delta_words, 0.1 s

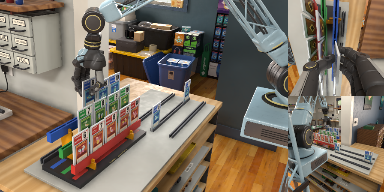R -191 467 1101, -8 100 5, -85 -9 51, 0, tips 0 -12 175, 30 11 178, 0 11 177, -30 11 178. Base. Camera 743, 2 40 92, 100 -5 0

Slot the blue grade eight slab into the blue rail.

R left 2 down 1 near 3 tipnear 1 tipright 2t500528484i500484493m500485493r500483492 B500500500
